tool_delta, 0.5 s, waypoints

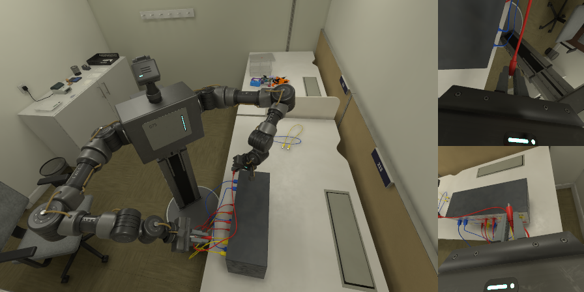R -125 786 297, 77 64 8, 1 12 -99, 11. L 9 855 670, -50 81 29, -85 -52 -2, 12. Base. Camera 1127, -6 71 70, 100 9 0

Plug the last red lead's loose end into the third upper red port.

R387520577475494504489 L429534528460465512489
